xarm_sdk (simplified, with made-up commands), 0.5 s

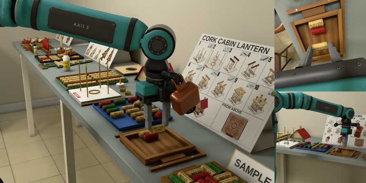R 517 -367 74, 0 1 -100, 100 -6 0, 43. Camera 49 -1037 431, 49 81 -31, 86 -52 0
arm.set_servo_cartesian([516.5, -367.3, 74.1, 179.9, -0.8, 86.5])
arm.set_gripper_position(333)

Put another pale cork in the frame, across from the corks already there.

arm.set_servo_cartesian([515.0, -416.9, 62.2, 179.9, -0.2, 86.6])
arm.set_gripper_position(304)
